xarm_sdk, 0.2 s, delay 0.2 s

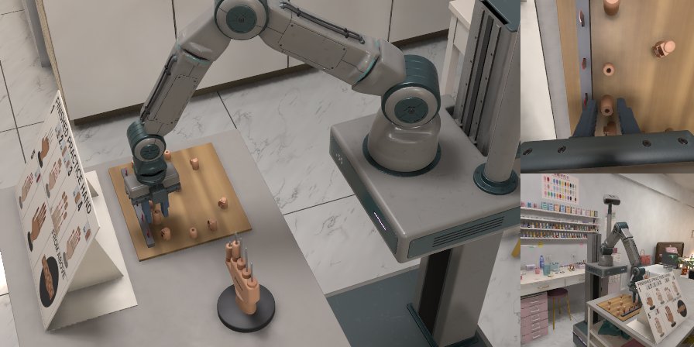R 571 -156 38, 1 0 -100, -100 -9 -1, 28. Base. Camera 796 1143 1470, -24 -66 -71, -93 35 -1
arm.set_servo_cartesian([570.9, -156.2, 38.4, -179.6, 0.0, -84.9])
arm.set_gripper_position(219)
base.move(0.0, 0.0, 0.0)

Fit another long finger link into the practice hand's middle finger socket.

arm.set_servo_cartesian([571.5, -156.4, 35.9, -179.5, 0.0, -84.9])
base.move(-0.1, 0.0, 0.0)
